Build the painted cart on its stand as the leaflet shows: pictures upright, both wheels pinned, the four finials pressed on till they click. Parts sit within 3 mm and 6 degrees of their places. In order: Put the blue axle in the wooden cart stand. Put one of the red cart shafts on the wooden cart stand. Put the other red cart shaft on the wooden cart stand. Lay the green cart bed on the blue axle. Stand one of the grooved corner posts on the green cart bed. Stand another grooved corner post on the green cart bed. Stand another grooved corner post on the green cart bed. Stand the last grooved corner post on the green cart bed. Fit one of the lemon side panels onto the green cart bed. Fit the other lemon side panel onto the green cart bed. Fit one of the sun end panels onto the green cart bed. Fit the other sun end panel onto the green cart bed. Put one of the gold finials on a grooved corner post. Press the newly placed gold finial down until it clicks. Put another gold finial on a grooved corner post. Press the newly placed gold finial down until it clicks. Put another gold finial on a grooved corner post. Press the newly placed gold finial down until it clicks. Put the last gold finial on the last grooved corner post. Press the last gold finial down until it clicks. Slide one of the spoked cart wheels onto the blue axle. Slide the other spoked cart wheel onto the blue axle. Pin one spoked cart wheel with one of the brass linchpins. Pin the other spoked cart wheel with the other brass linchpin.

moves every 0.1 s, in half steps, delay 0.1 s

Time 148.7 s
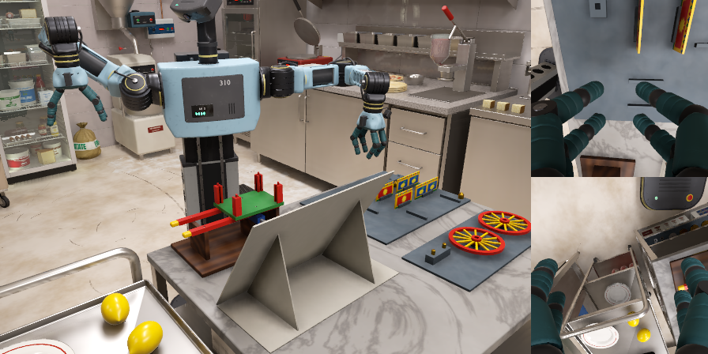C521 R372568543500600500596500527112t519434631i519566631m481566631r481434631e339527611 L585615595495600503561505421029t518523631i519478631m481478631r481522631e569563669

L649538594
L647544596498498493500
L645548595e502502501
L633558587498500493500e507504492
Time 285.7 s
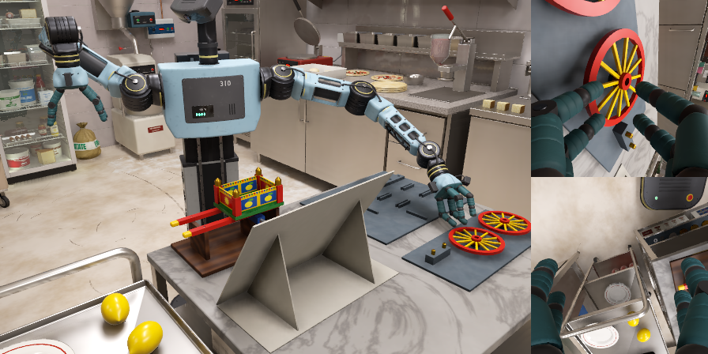C521 R372568543500600500596500527112t519434631i519566631m481566631r481434631e339528611 L635644532523557421516418445029t518522631i519477631m481478631r481522631e578578627

hold
hold
hold
L496498501
L494498500
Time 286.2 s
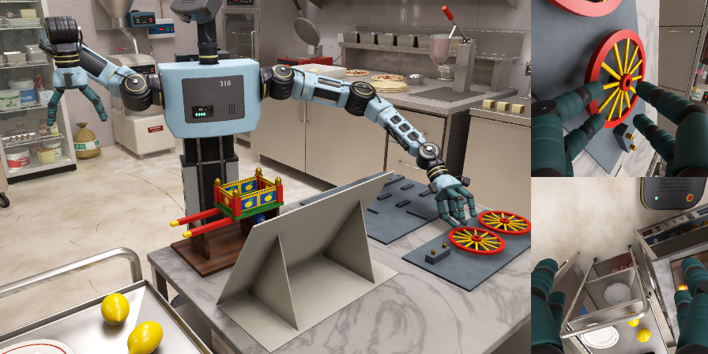C521 R372568543500600500596500527112t519434631i519566631m481566631r481434631e339528611 L635644531523557421516418445029t518522631i519477631m481478631r481522631e578578627

hold
hold
hold
Lt500496500i500495500m500495500r500496500
Lt500492500i500493501m500494501r500493499
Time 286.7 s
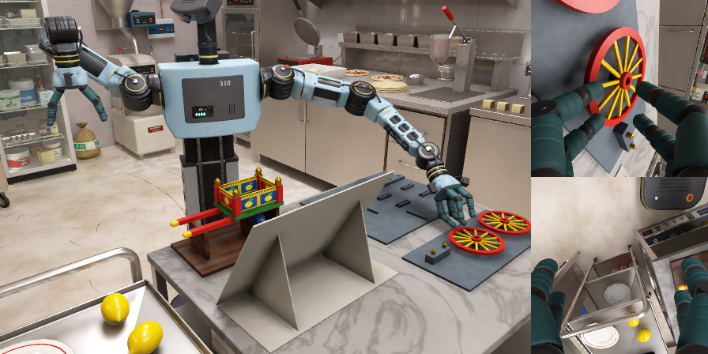C521 R372568543500600500596500527112t519434631i519566631m481566631r481434631e339528611 L634644531523557421516418445029t518522631i519477631m481477631r481522631e578578627

Lt500488496m500494500r500492498
Lt500487495i500493500m500494500r500492497
Lt500488495i500494500m500495500r500492498
Lt500491497i500495500m500494500r500493497
